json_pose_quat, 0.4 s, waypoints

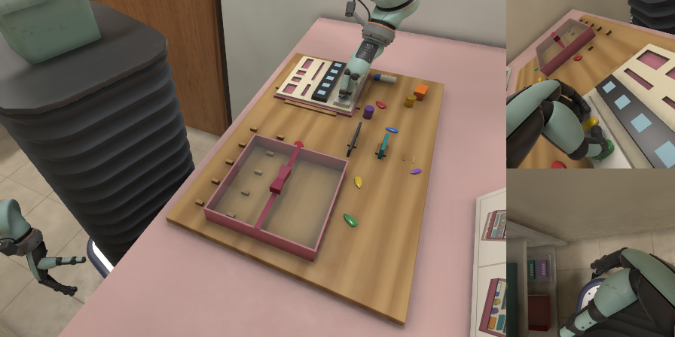R 135 -235 552, 67 57 -47, -5 -60 -80, 81, tips 13 -10 103, 18 89 104, 3 90 105. L 390 407 837, -20 3 -98, -27 96 9, 12, tips 14 -23 90, 14 -58 91, 5 -36 62. Base. Camera 661 -176 1255, -47 48 -74, 74 68 -2
{"right": {"position": [0.135, -0.235, 0.552], "rotation": [0.409, -0.838, 0.182, -0.312], "gripper": 0.081, "thumb": [0.013, -0.010, 0.103], "index": [0.018, 0.089, 0.104], "middle": [0.003, 0.090, 0.105]}, "left": {"position": [0.390, 0.407, 0.837], "rotation": [0.099, 0.140, -0.985, -0.030], "gripper": 0.012, "thumb": [0.014, -0.023, 0.090], "index": [0.014, -0.058, 0.091], "middle": [0.005, -0.036, 0.062]}, "base": [0.000, 0.000, 0.000]}

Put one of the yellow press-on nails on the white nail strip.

{"right": {"rotation": [0.410, -0.838, 0.183, -0.311]}, "left": {"position": [0.394, 0.406, 0.852], "rotation": [0.099, 0.139, -0.985, -0.021], "index": [0.013, -0.057, 0.092]}}
